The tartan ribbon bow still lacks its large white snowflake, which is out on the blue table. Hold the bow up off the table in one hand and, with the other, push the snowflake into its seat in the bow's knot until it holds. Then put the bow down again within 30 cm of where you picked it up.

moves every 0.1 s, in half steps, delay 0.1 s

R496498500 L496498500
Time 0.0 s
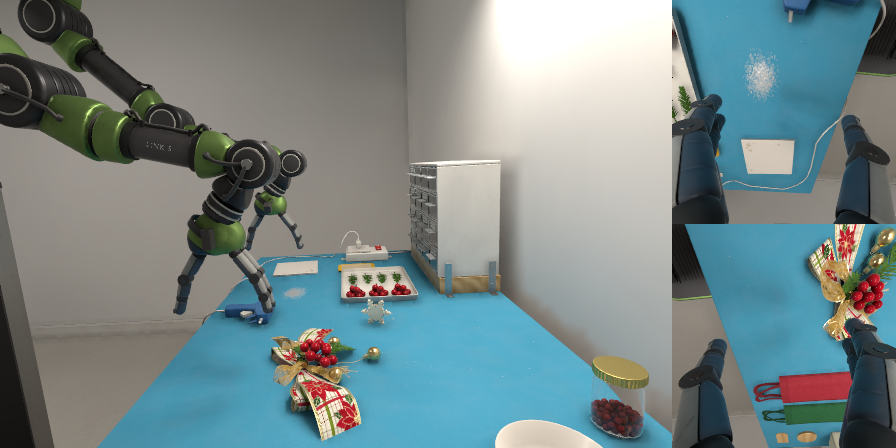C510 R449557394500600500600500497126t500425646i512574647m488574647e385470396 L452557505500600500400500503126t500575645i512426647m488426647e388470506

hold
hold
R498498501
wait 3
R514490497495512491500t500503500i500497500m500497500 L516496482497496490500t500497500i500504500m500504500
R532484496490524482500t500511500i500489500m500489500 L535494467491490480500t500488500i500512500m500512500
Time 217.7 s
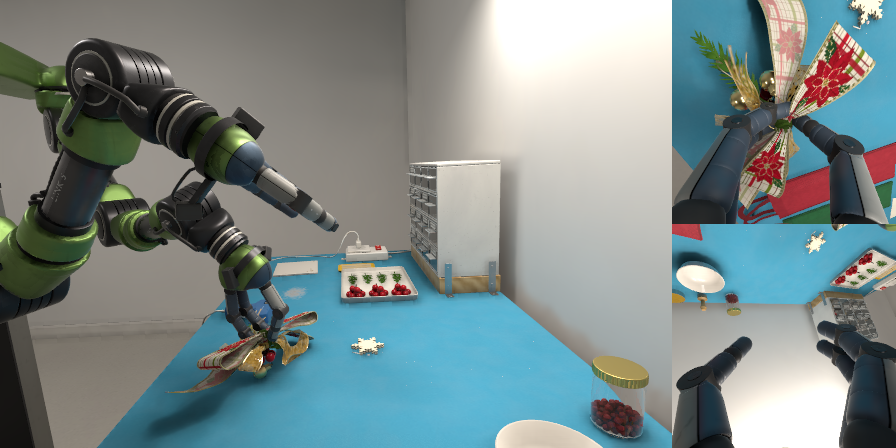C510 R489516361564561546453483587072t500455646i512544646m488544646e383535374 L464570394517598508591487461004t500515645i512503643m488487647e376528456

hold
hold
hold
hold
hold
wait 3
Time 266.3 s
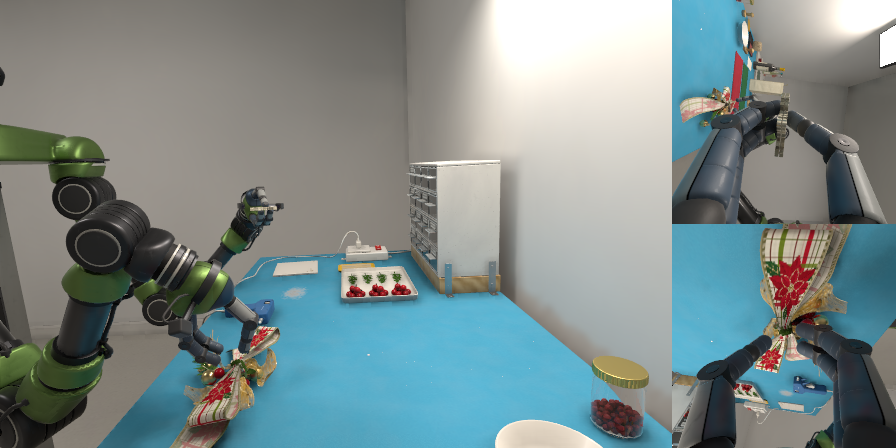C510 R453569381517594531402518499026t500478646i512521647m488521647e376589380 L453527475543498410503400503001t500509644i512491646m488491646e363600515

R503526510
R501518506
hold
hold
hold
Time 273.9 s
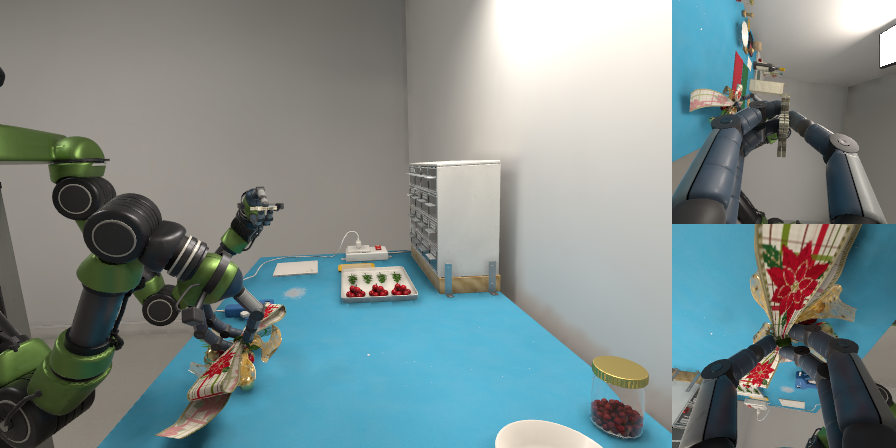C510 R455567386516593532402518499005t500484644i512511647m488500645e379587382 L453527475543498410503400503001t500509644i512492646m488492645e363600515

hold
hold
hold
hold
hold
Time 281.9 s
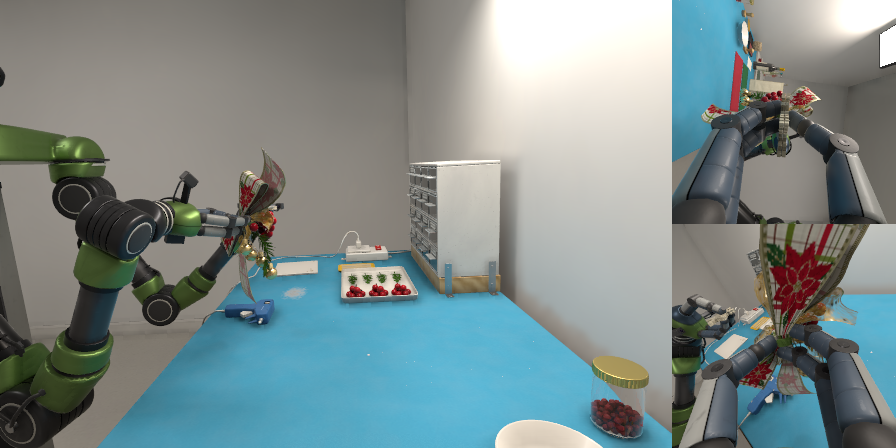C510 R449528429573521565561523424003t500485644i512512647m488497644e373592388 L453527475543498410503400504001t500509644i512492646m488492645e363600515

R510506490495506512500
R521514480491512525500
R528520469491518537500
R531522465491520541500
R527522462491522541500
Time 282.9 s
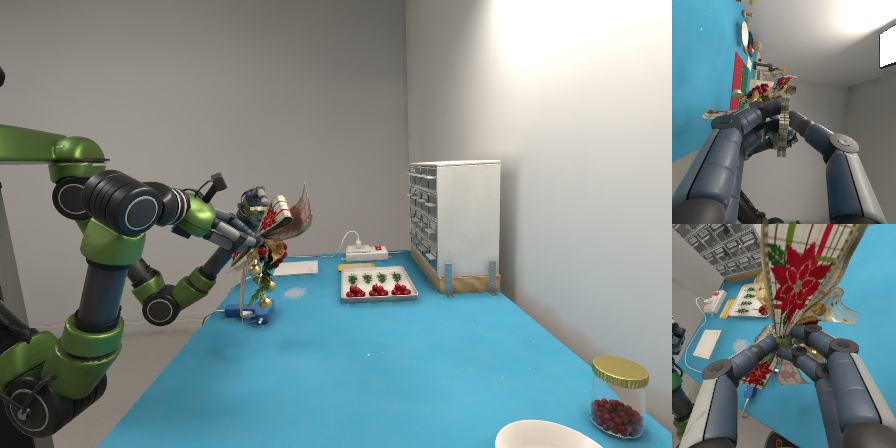C510 R457535419569555547532535412003t500485644i512512647m488497644e381585385 L453527475543498410503400504001t500509644i512492646m488492645e363600515

R509522461499528539500
R505522463499528539500
R503522464500528538500
R500524466502528538500
R498526467502528538500
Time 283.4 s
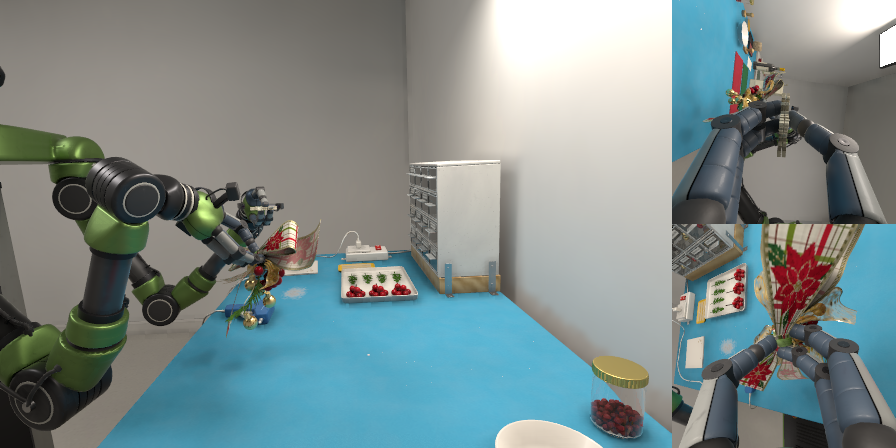C510 R459541411559573535505540408003t500485644i512512647m488497644e385581384 L453527475543498410503400503001t500509644i512492646m488492645e363600515

R496526468503530539500
R493526470503530539500
R491526471505530538500
R489528472506530536500
R487528473506530536500
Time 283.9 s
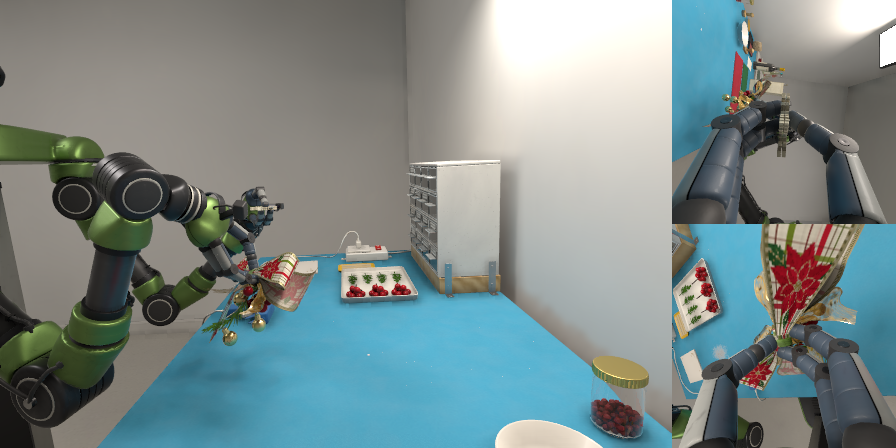C510 R458547403541587526473539412003t500485644i512512647m488497644e387579383 L453527475543498410503400503001t500509644i512492646m488492645e363600515

R487528475506530536500
R485528476506532536500
R485528476506532536500
R484528479506532536500
R483528482507532535500
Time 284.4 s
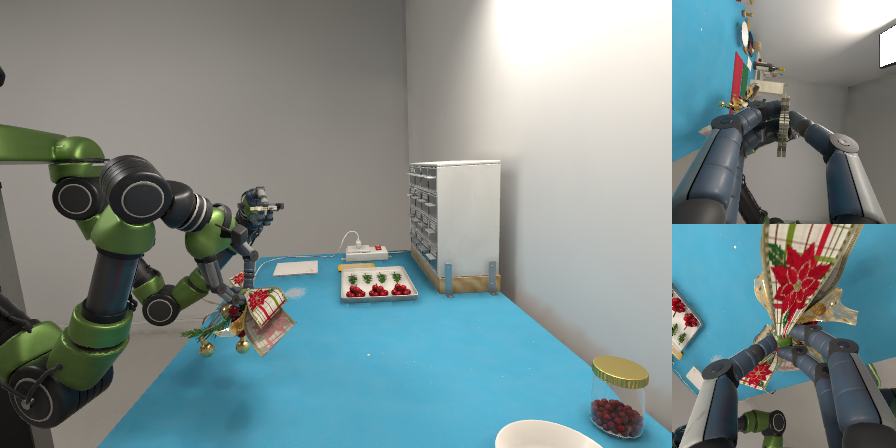C510 R455554398524594523446533423003t500485644i512512647m488497644e387579382 L453527475543498410503400503001t500509644i512492646m488492645e363600515

R482528483507532535500 Lm500525485
R482528483507532535500
R482528484507532535500
R481526485507534535500
R484528488506532531500
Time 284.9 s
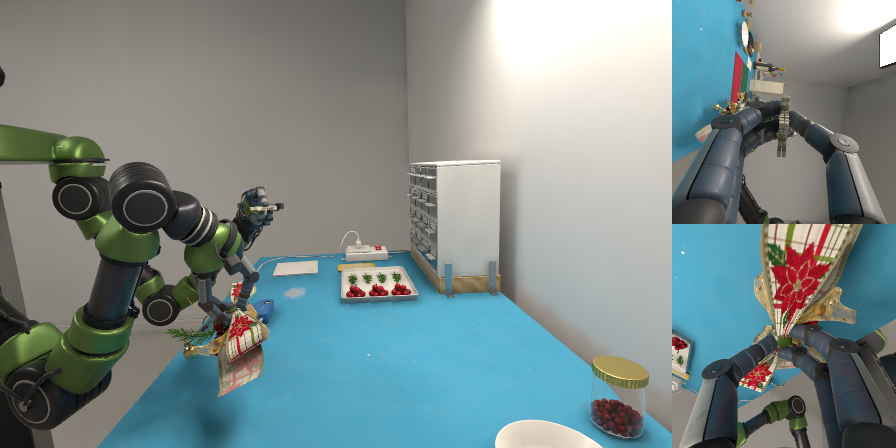C510 R452559395507597525425522437003t500485644i512512647m488497644e386579382 L453527475543498410503400503001t500509644i512492646m488492645e363600515

R493540490503524523500
R507552492
R528550489
R547538486
R560524481
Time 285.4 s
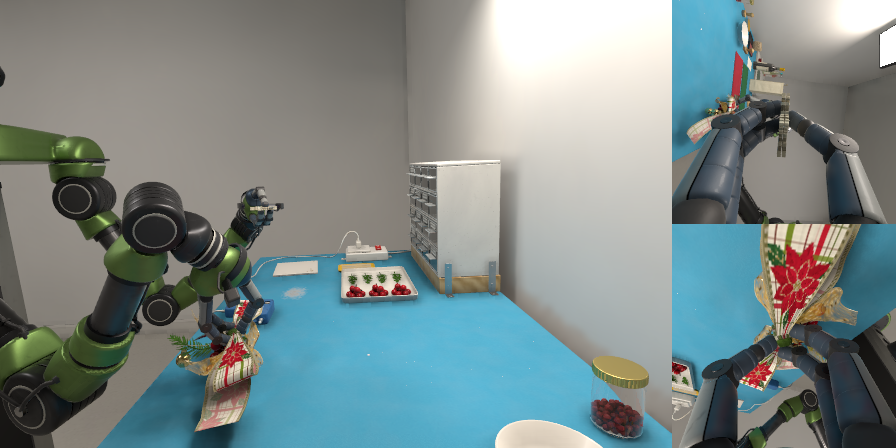C510 R452568393497596528414511450003t500485644i512512647m488497644e384582382 L453527475543498410503400503001t500509644i512492646m488492645e363600515

R563514482t500523489i500477489m500487492
R555516484t500520491i500480491m500489494
R542520489t500523489i500477489m500487492
R526524493t500521490i500478490m500488493
R513524495
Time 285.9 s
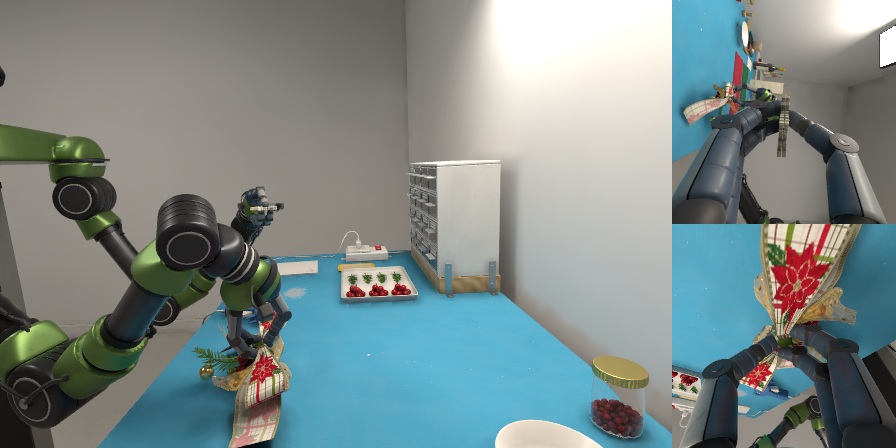C510 R464573389496596528414511450002t500485644i512512647m488497644e388578381 L453527475543498410503400503001t500509644i512492646m488492645e363600515

R505518497t500520491i500479491m500489494
hold
Ri500479490
hold
hold
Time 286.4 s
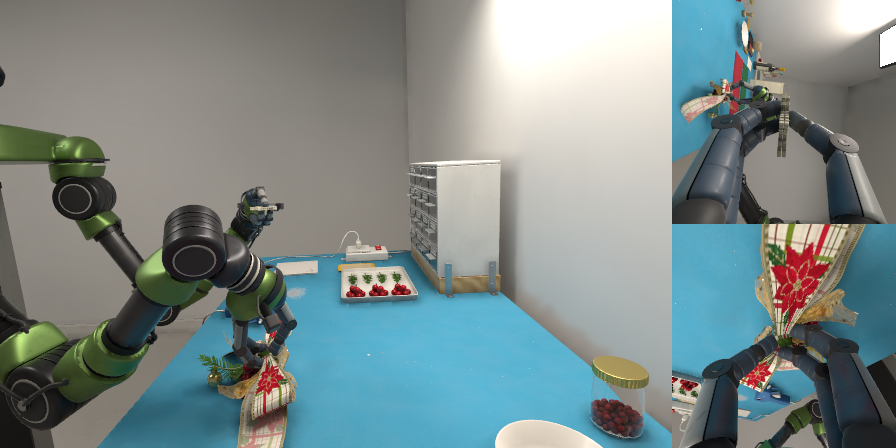C510 R465576389497596527414511450002t500485644i512513648m488497644e387579381 L453527475543498410503400503001t500509644i512492646m488492645e363600515

hold
hold
hold
hold
hold
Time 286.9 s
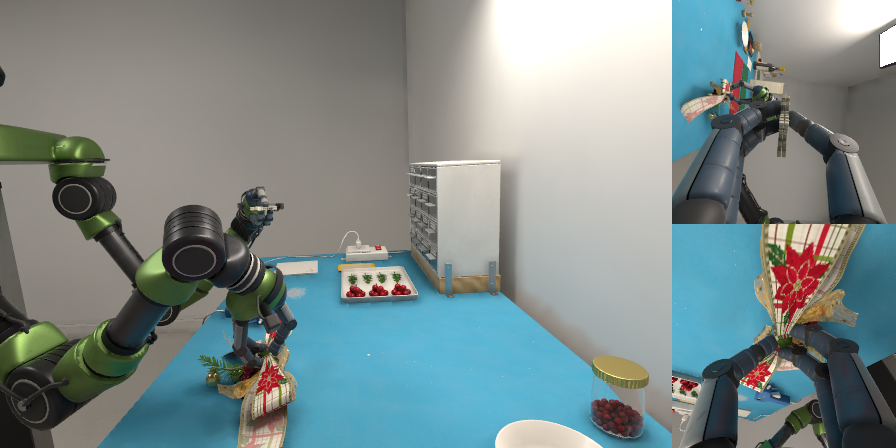C510 R465576389497596527414512450002t500485644i512513648m488497644e387579381 L453527475543498410503400503001t500509644i512492646m488492645e363600515

R498498501
hold
hold
hold
hold
hold
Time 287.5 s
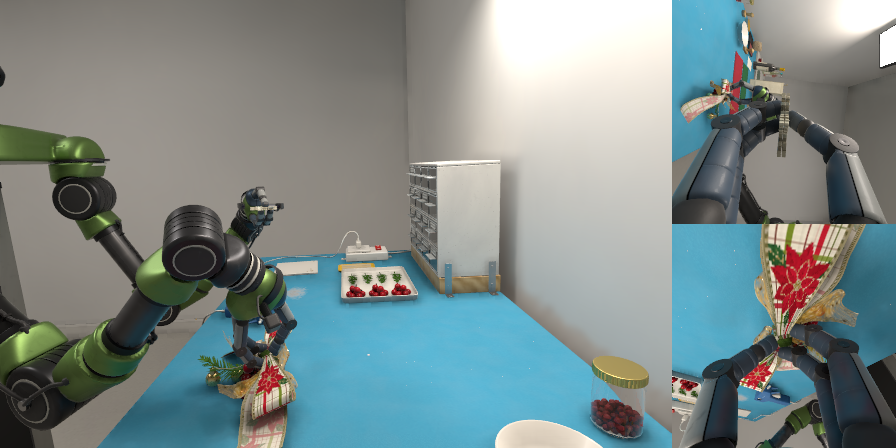C510 R465576389497596527414512450002t500485644i512513648m488497644e387579381 L453527475543498410503400503001t500509644i512492646m488492645e363600515

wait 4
R498504501
R498510501
R498510501
hold
hold
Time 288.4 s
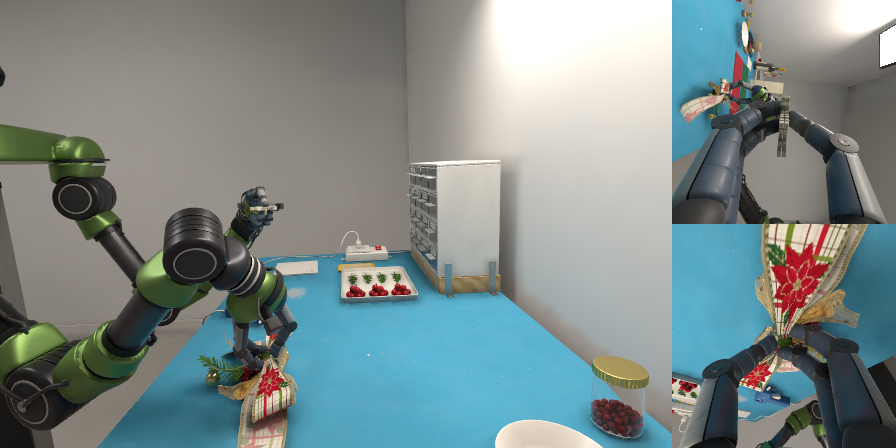C510 R465577389497596527414512450002t500485644i512513648m488497644e387579381 L453527475543498410503400503001t500509644i512492646m488492645e363600515

hold
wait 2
Ri500479490
Rt500514494i500486493m500497497
Rt500502499i500498497m500512501
Rt500494502i500507499m500519503
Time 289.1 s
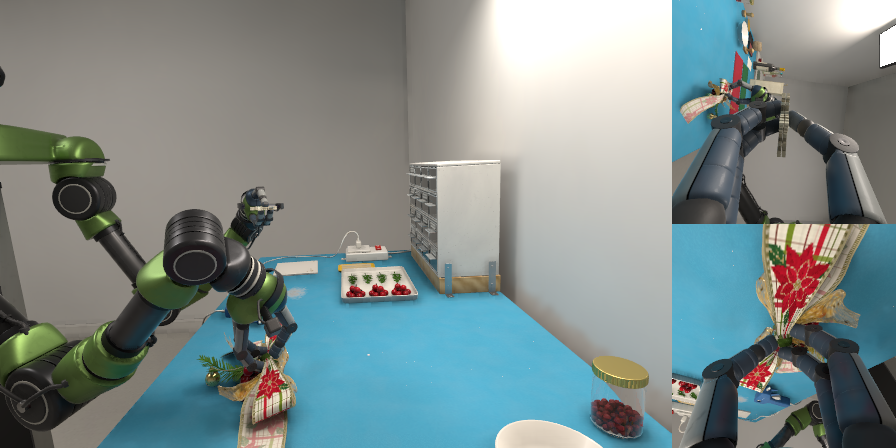C510 R465577389497596527414512450002t500485644i512513648m488497644e386579381 L453527475543498410503400503001t500509644i512492646m488492645e363600515

Rt500492502i500507499m500522503
Rt500491502i500506499m500523503
Rt500496501i500503499m500521503
Rt500499500m500519503
Rt500501500i500497499m500517503
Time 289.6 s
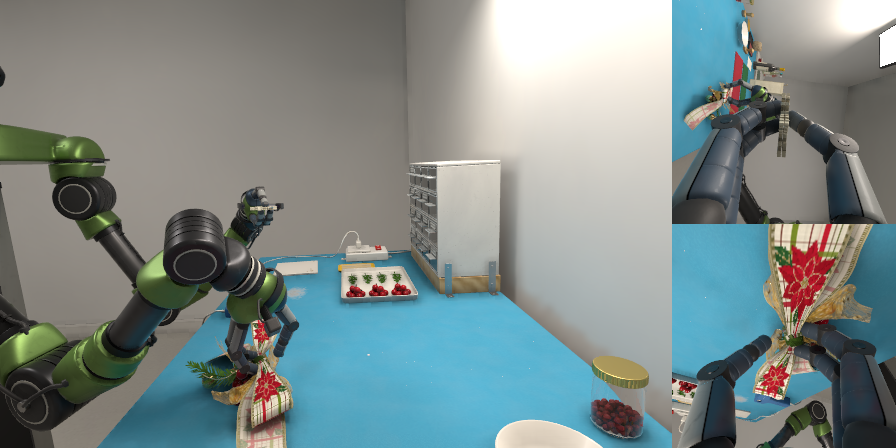C510 R465577389497596527414512450026t500477646i512525647m488516644e386579381 L453527475543498410503400504001t500509644i512492646m488492645e363600515

Ri500494499
R497502499i500492499m500515503
Ri500490498
Ri500489498m500513503
Ri500488498
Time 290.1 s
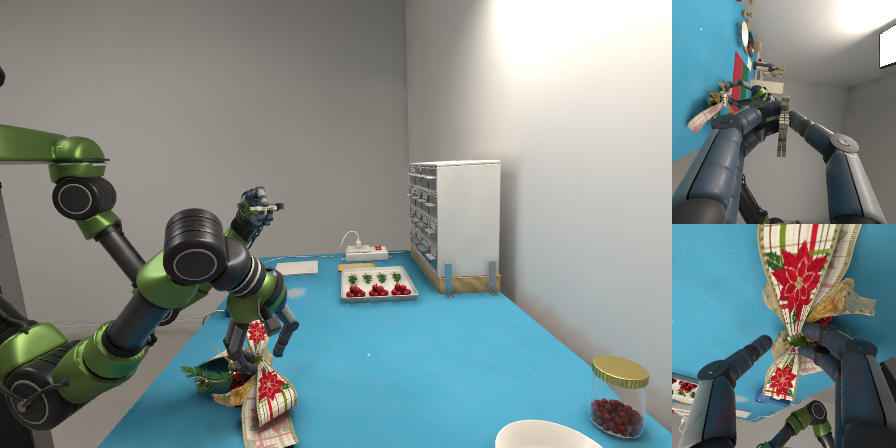C510 R465577389497596527414511450029t500478646i512527647m488521645e387579381 L453527475543498410503400504001t500509644i512492646m488492645e363600515

Ri500488498m500512504
Ri500488497
hold
Ri500491497m500509503
hold
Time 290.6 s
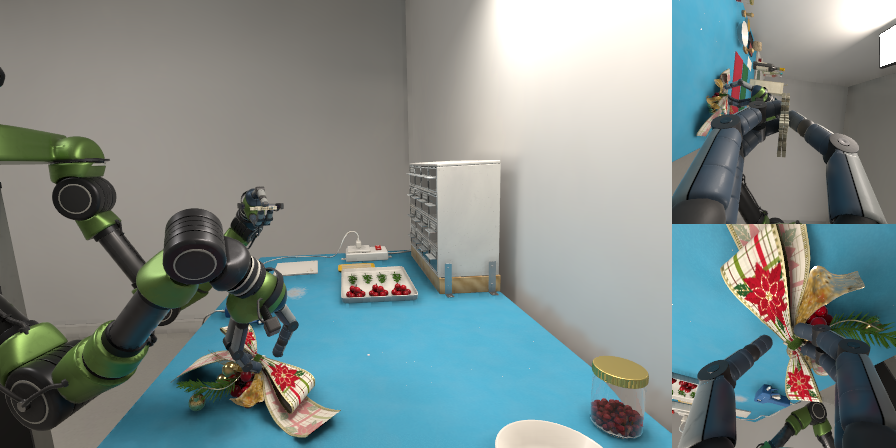C510 R465577389497596528414511450026t500478646i512519646m488524647e386579381 L453527475543498410503400504001t500509644i512492646m488492645e363600514

R499498498m500507502
R501496497i500496498m500506502
R501492497
R501490497i500498499m500504501
R499490498i500501500m500502501
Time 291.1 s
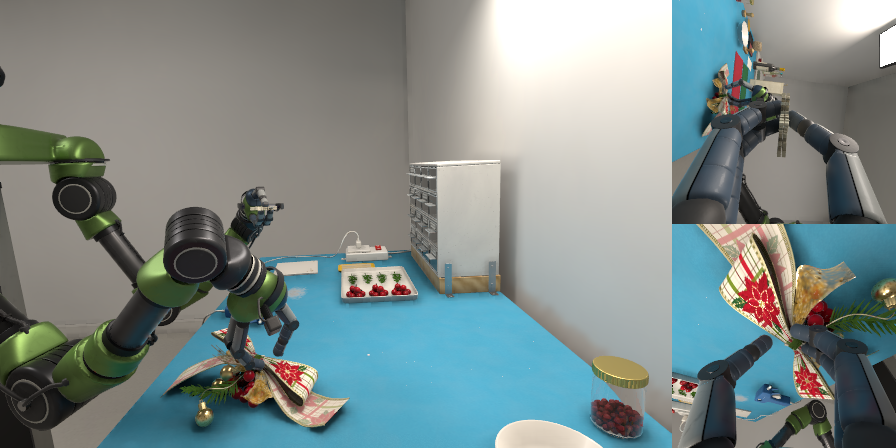C510 R465576389497596528414511450025t500478646i512515645m488526648e387579381 L453527475543498410503400503001t500509644i512492646m488492645e363600515

Ri500502501m500500501
Ri500503502m500498500
Ri500504502m500496499
Ri500504501m500495498
Ri500505501m500494498
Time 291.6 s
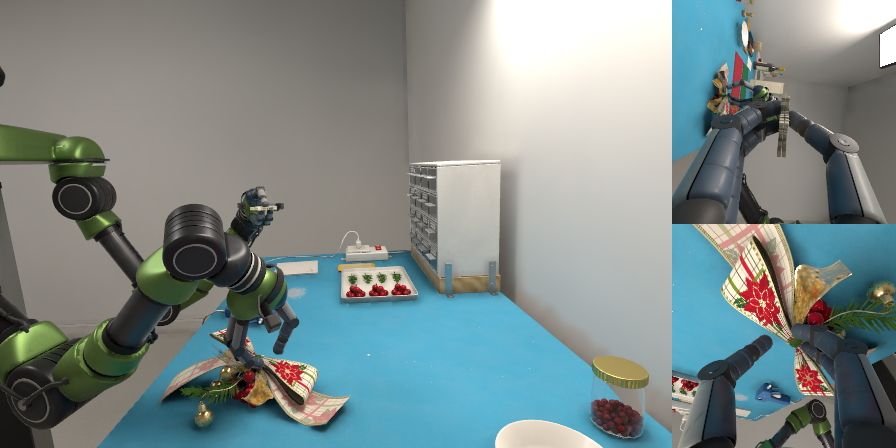C510 R465575388497596527414512450026t500478646i512517646m488527649e387578381 L453527475543498410503400503001t500509644i512492646m488492645e363600515

Ri500505501m500494498
R498498501i500505501m500495498
Rm500496498
Rm500496499
Ri500503501
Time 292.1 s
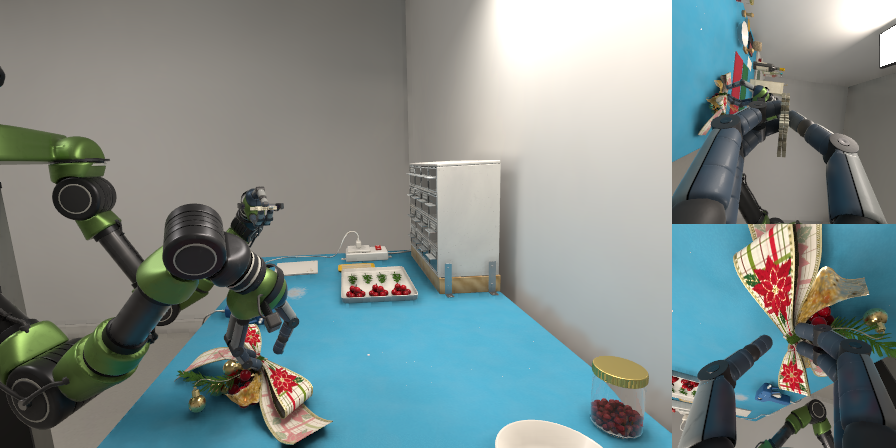C510 R466575389497596527414512450025t500478646i512520646m488521646e387578381 L453527475543498410503400503001t500509644i512492646m488492645e363600515

hold
hold
hold
Rm500501500
hold
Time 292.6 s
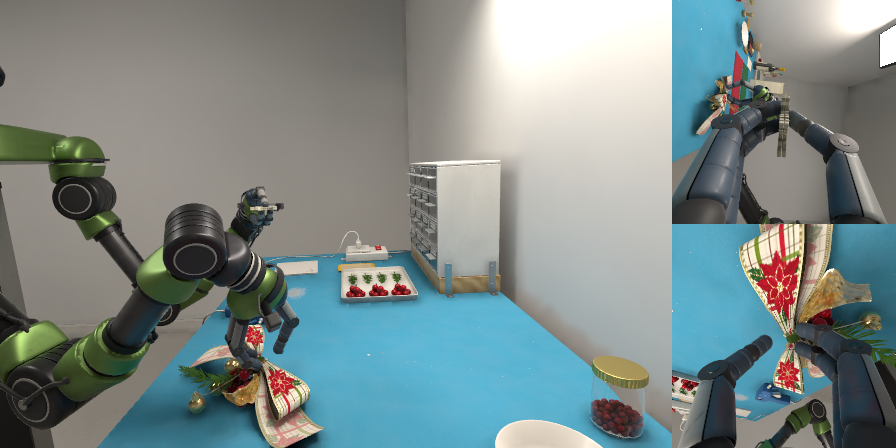C510 R466575389497596527414512450025t500478646i512521647m488519646e387578381 L453527475543498410503400503001t500509644i512492646m488492645e363600515

Ri500501500
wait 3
R496494502499492507500m500501501
R494490501496484514500i500500501
R494490501495476521500
R492494502494474522500i500499500
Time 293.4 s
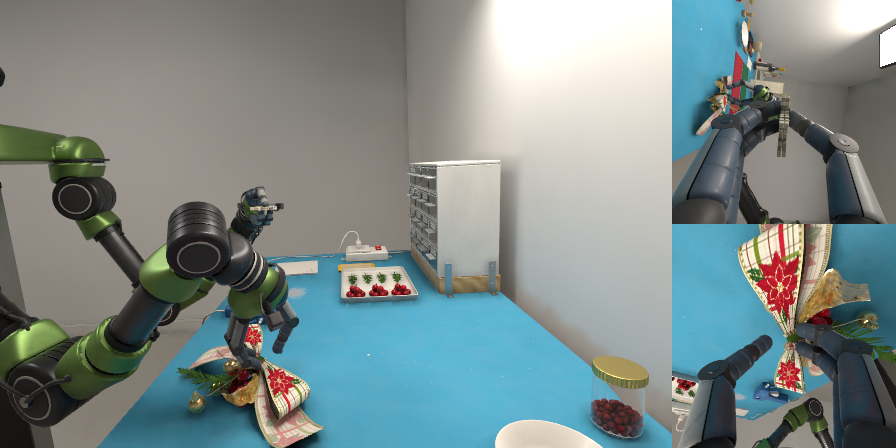C510 R465575389493596527416509447026t500478646i512522647m488520647e389577380 L453527475543498410503400503001t500509644i512492646m488492645e363600515

R495498503493472524500
R495500503494474522500
R496500502495482516500
hold
R498498501499496503500
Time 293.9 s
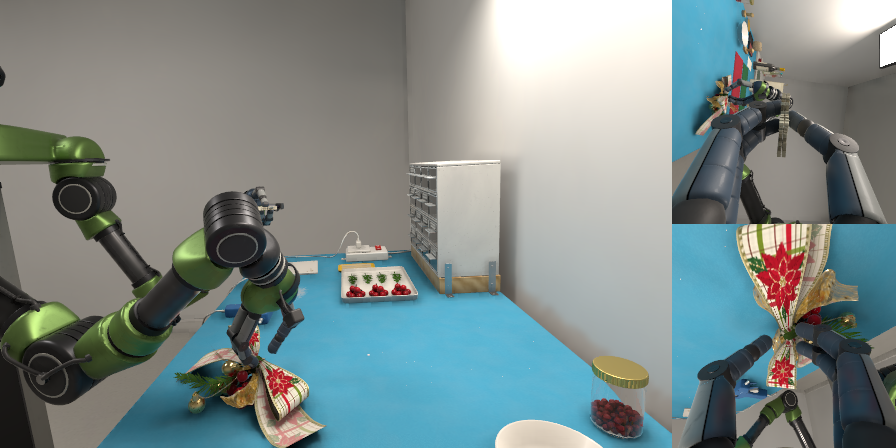C510 R464575389474595520426494433025t500478646i512521647m488521647e395569381 L453527475543498410503400503001t500509644i512492646m488492645e363600515

hold
hold
hold
R490504499502494492500
R483508498505490484500
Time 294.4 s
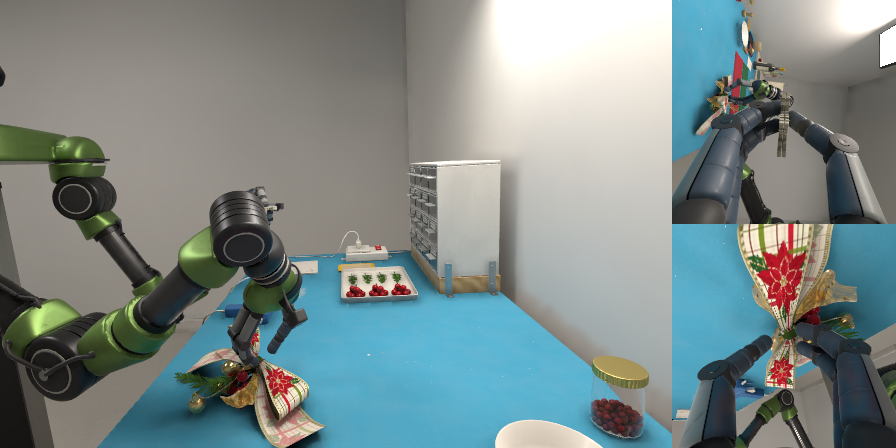C510 R464575389473594519427493432025t500478646i512521647m488521647e396568381 L453527475543498410503400503001t500509644i512492646m488492645e363600515

R481514499505490484500
R487514500
R492516502
R495514503
hold
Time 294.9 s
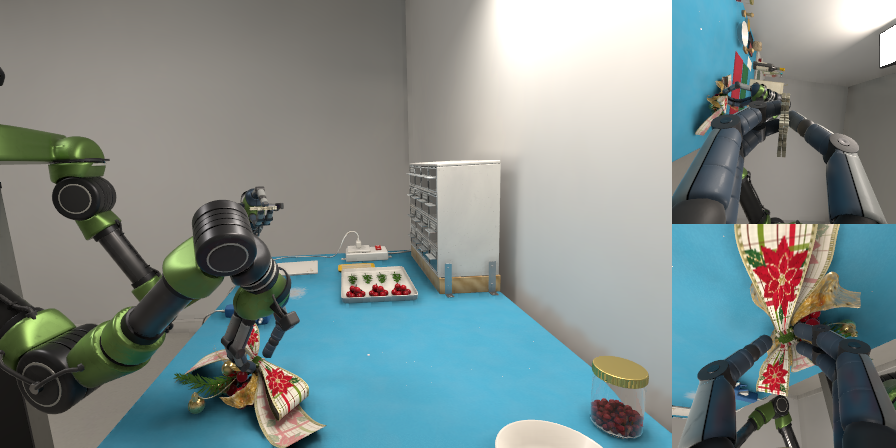C510 R462577389479596520431500428024t500478646i512519646m488521647e392573381 L453527475543498410503400503001t500509644i512492646m488492645e363600515

hold
Ri500504502
R498502501500500500500i500505502
hold
hold
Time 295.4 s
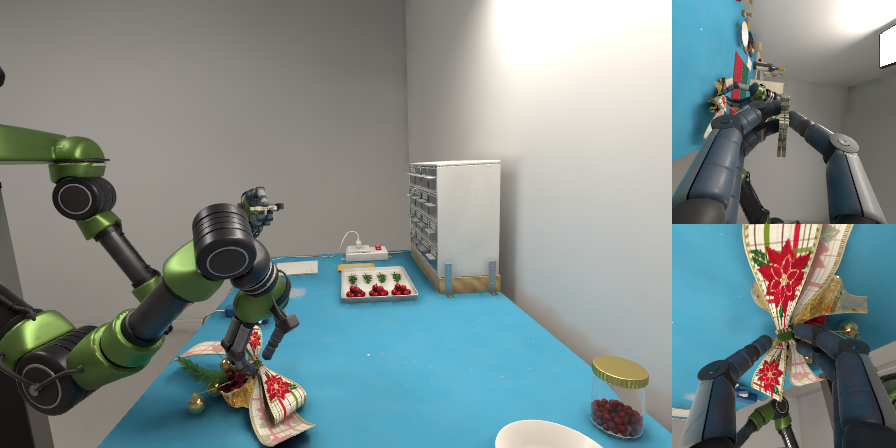C510 R462578389479596520431500428024t500478646i512519646m488520647e392573381 L453527475543498410503400503001t500509644i512492646m488492645e363600515

Ri500505502
hold
hold
Ri500505501
Lt500475486m500524486
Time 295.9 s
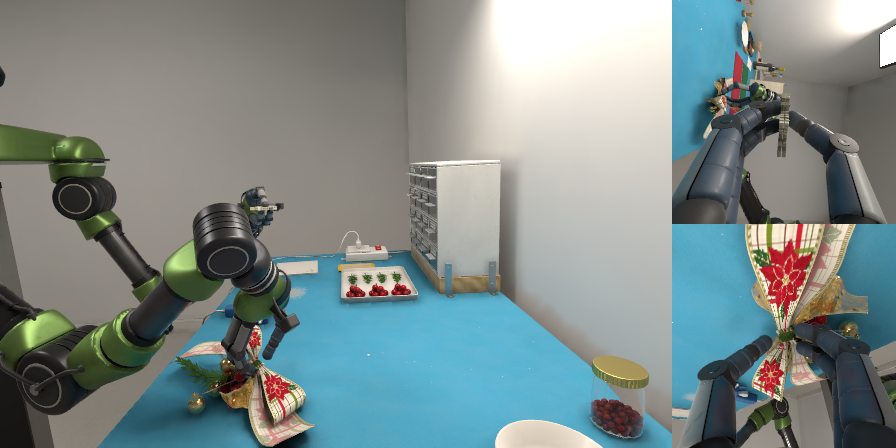C510 R462578389479596520431500428025t500478646i512520647m488520647e392573381 L453527475543498410503400504001t500509644i512492646m488492645e363600515

hold
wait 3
Ri500503501
R497502499e498496501 L498494501e500492500
Re494492501 L498484501e500484500
R497504499e490486503 L498474501e500472500
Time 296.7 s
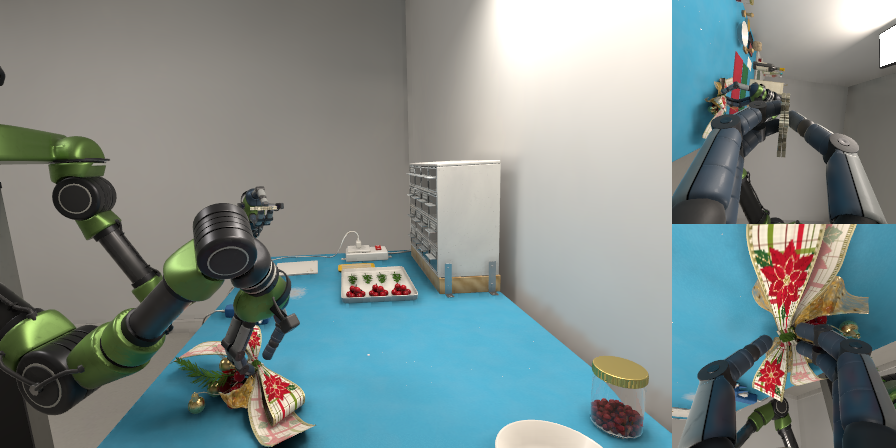C510 R462578389479596520431500428025t500478646i512521647m488521647e392573381 L453527475543498410503400504001t500509644i512492646m488492645e363600515

Re486480503 L497464499e500464500
Re484476504 L497456499e500456500
Re484472504 L497452499e502452499
R498502501e484472504 L497452499e502450499
Re486472503 L498454501e502454499
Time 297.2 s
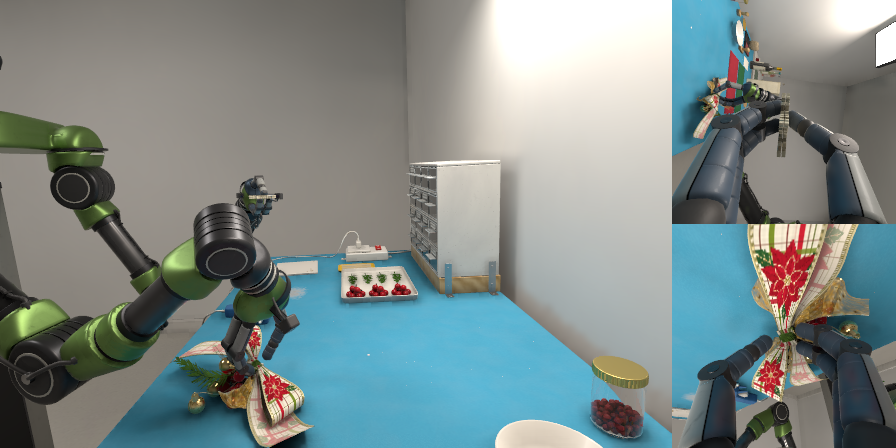C510 R462578389479596520431500428025t500478646i512521647m488521647e389569382 L453519475543498410503400503001t500509644i512492646m488492645e363593514

Ri500502501e486474503 L498460501e502458499
L498468501e503466501
R497500499 L497478499e503478501
hold
hold
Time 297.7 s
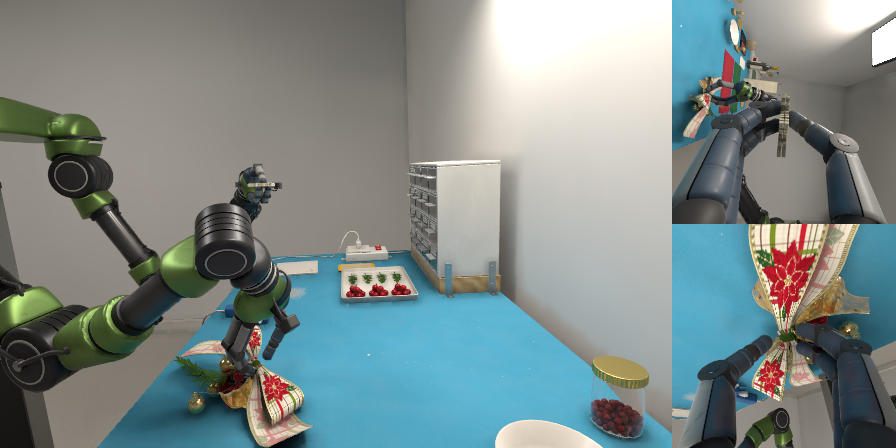C510 R462578389479596520431500428026t500478646i512521647m488521647e387565382 L453513475543498410503400503001t500509644i512492646m488492645e363586514

Ri500501501
R498500501
hold
L498498501
Ri500501500
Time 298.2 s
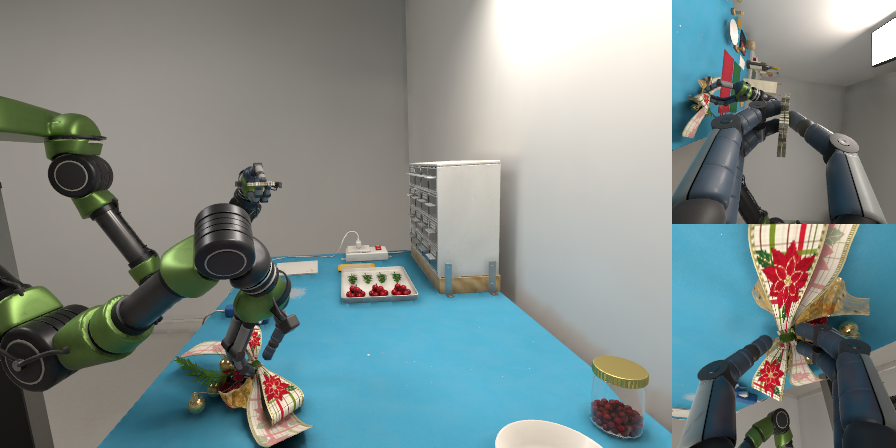C510 R462578389479596520431500428025t500478646i512521647m488521647e386565382 L453512475543498410503400503001t500509644i512492646m488492645e363585514

hold
hold
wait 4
R498502501499502507500i500500501
R498504501499506514500
R498506501497508520500
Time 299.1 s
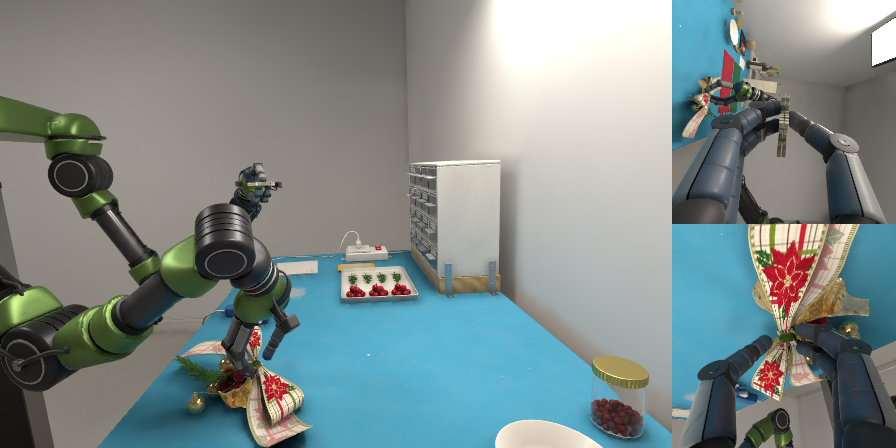C510 R462578389479596520431499428025t500478646i512521647m488521647e387564382 L453512475543498410503400503001t500509644i512492646m488492645e363585514

R498506501496508523500i500501500
R499506503496508523500
R499506503496508523500
Rm500500499
hold
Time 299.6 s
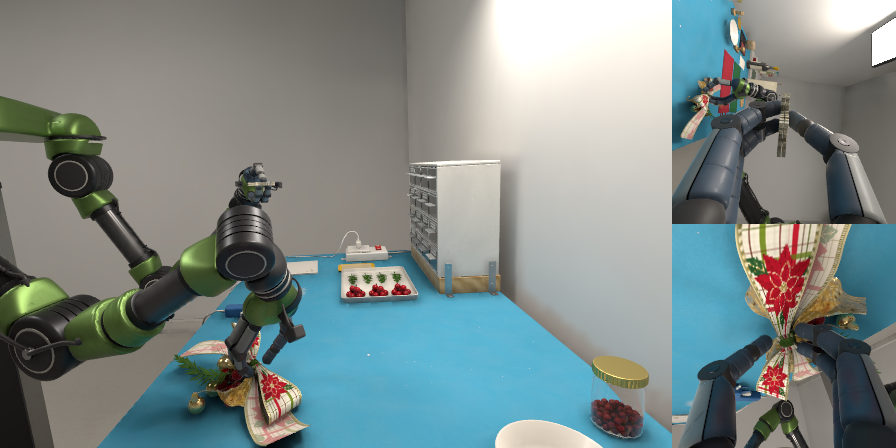C510 R462579389465592519428487432025t500478646i512520647m488520647e390560383 L453512475543498410503400503001t500509644i512492646m488492645e363585514

R497500499499502503500
hold
hold
hold
R496498502
R496498505
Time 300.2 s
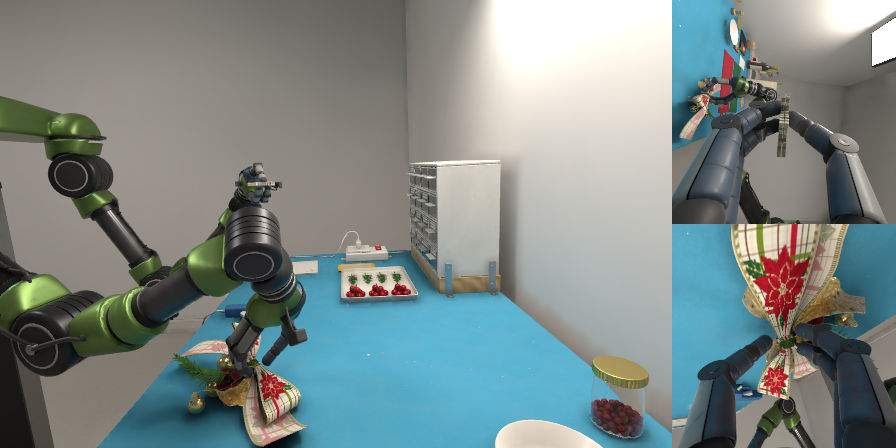C510 R461580389462591519427484433025t500478646i512520646m488521646e391559383 L453512475543498410503400503001t500509644i512492646m488492645e363585514

R494496506m500500501
R494496506
hold
hold
hold
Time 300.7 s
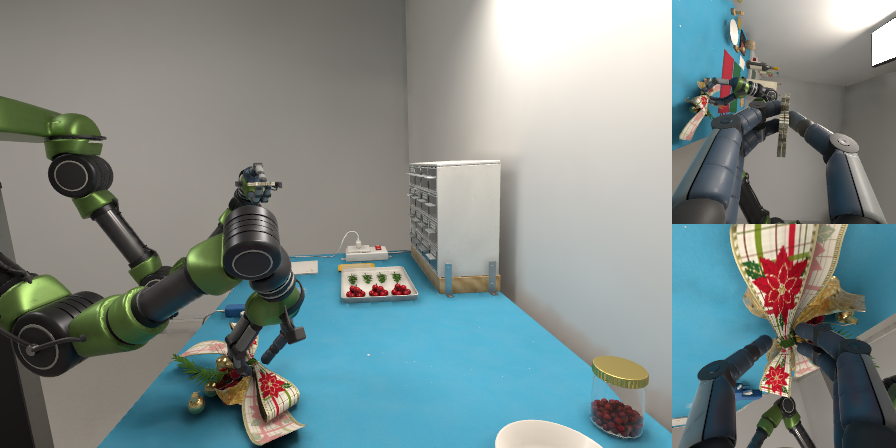C510 R461579390462591519427484433025t500478646i512520647m488521647e391560383 L453512475543498410503400503001t500509644i512492646m488492645e363585514

R500492500
R502486499m500499499
R500482500502498504500
R496486502502498508500
R492490502502496512500
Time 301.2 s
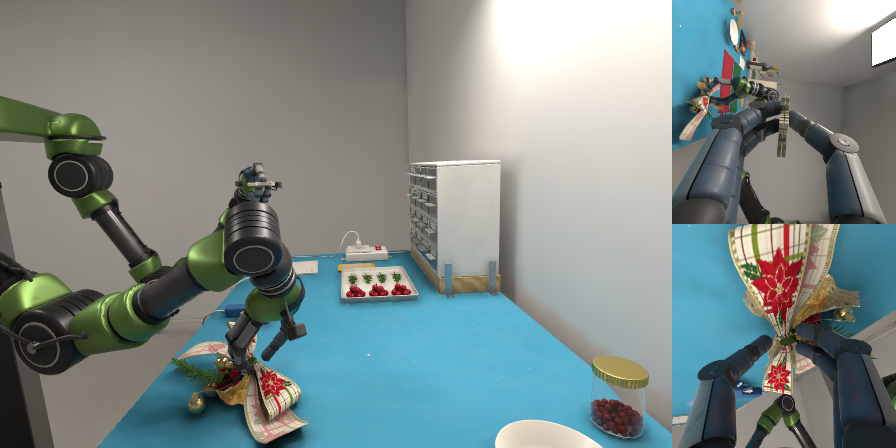C510 R461578390461590519428483433025t500478646i512521647m488520646e392559383 L453512475543498410503400503001t500509644i512492646m488492645e363585514

R490494503500496513500i500499500
R492496502501498511500
hold
hold
hold
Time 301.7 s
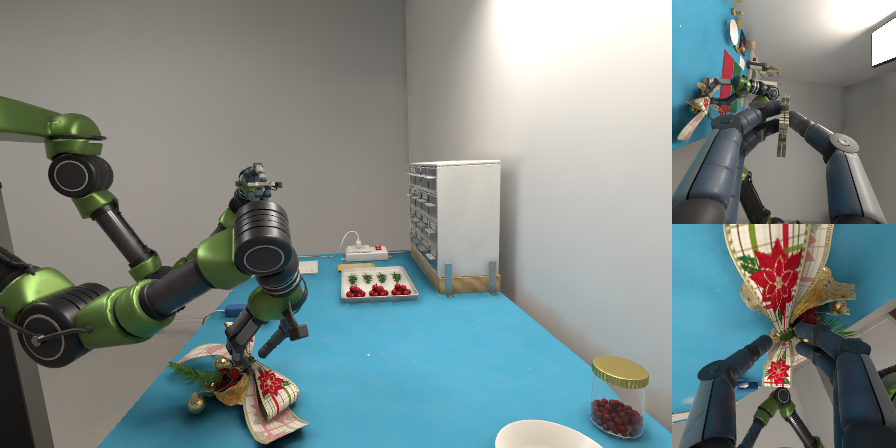C510 R460577390455587520430479432025t500478646i512520647m488520646e394556383 L453512475543498410503400503001t500509644i512492646m488492645e363585514

R493500499501496490500
R488500500504492482500
R487504500504492482500
R489506501
R492510502
R494510501
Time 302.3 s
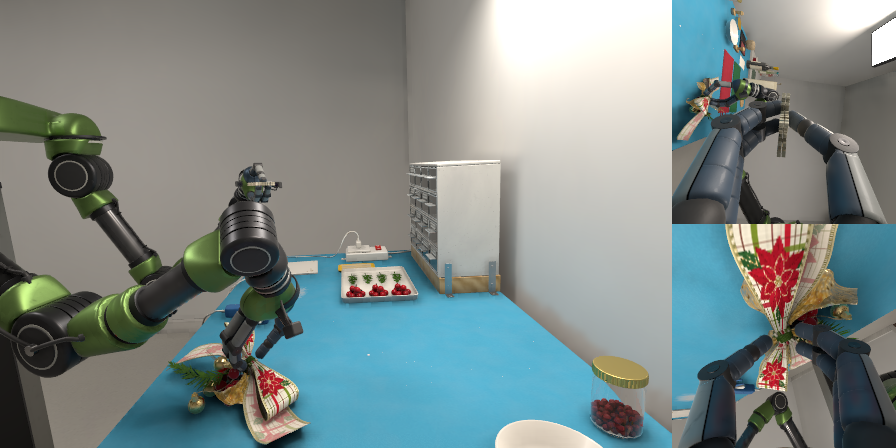C510 R459577390461590520431486429025t500478646i512520647m488520646e391560383 L453512475543498410503400503001t500509644i512492646m488492645e363585514

Ri500501500
hold
Ri500502501
Ri500503501
hold
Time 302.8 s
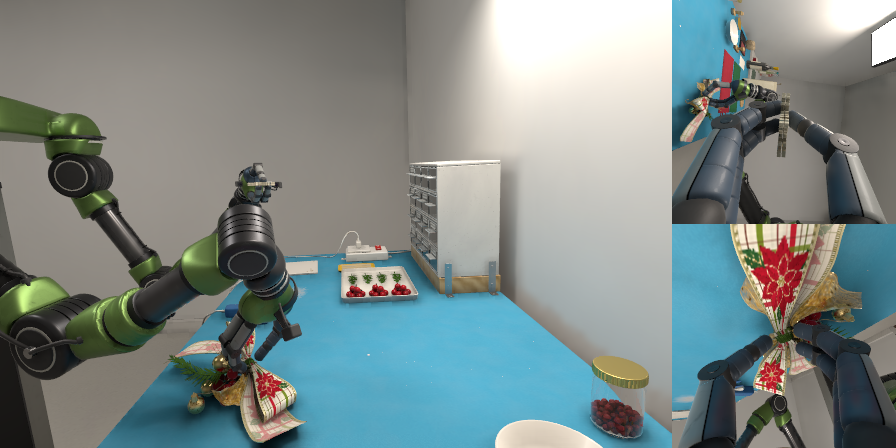C510 R458578391461590519431486429024t500478646i512519646m488520646e390560383 L453512475543498410503400504001t500509644i512492646m488492645e363585514

hold
R498502501500500500500i500503501
hold
Rt500505500i500497501m500496500
hold
R497502499t500505500i500496501
Rt500504500i500495500m500496500
Rt500505498i500497499
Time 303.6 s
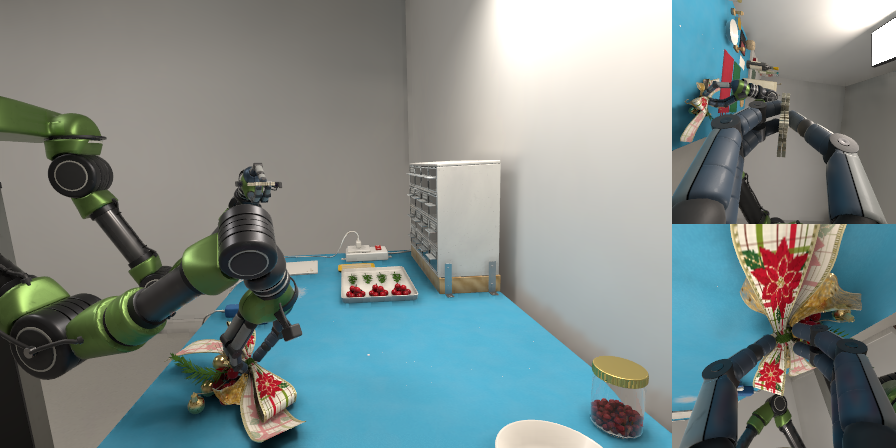C510 R458578391461590519431486429017t500482646i512517647m488517646e390560383 L453512475543498410503400503001t500509644i512492646m488492645e363585514

R496502500t500515494i500489496m500490497
Rt500524488i500481492m500483493
Rt500525487i500479491m500483492
Rt500518491i500481493m500491496
Rt500516493i500482494m500494498
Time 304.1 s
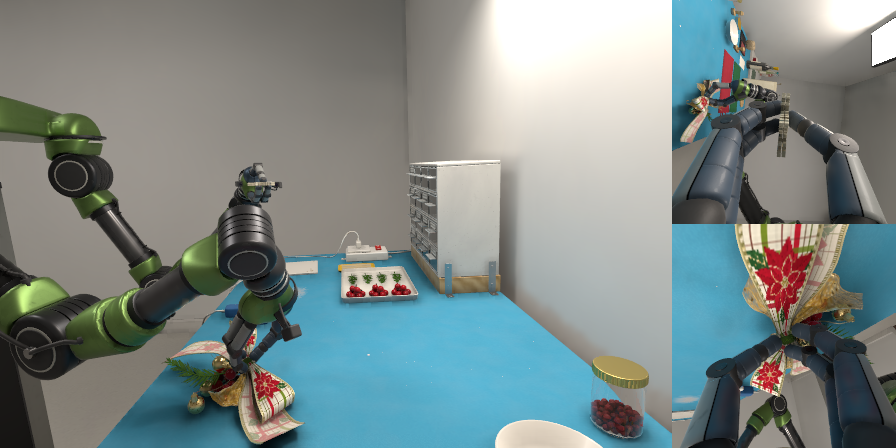C510 R458579391461590519432486428006t500489643i512517646m488507643e390561383 L453512475543498410503400504001t500509644i512492646m488492645e363585514

Rt500514493i500483494m500495498
Rt500514494m500496498
Rt500513494i500484494m500496498
R496502497t500512495i500485495m500497499
Rt500511495i500486495m500498499
hold
Rt500510496
Ri500487496m500498499
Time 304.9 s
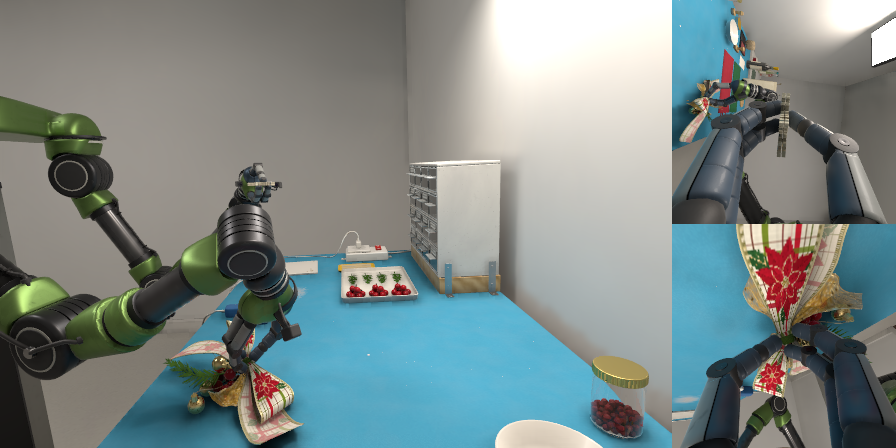C510 R458578390462590519432486428006t500489644i512517647m488507643e390561383 L453512475543498410503400504001t500509644i512492646m488492645e363585514

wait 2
R497498499t500510496m500499500
R497494499t500509496
R497488499
R497480499i500487496
R497470499t500505498i500490497m500501500
R497464499t500504499
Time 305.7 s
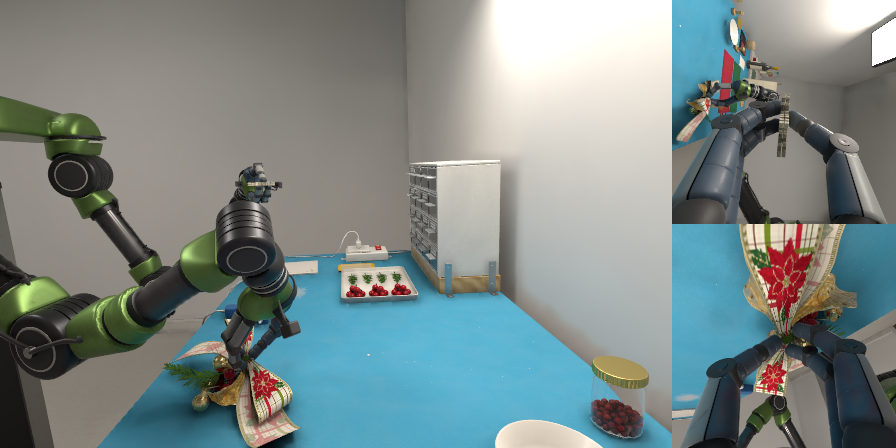C510 R458577390461590519431486429006t500489643i512518647m488508644e390560383 L453512475543498410503400503001t500509644i512492646m488492645e363585514

R498456501t500502500i500492497m500502501
R501454502t500501500i500493498m500502501
R501464502
Rt500496502i500500501m500503502
Rm500503501
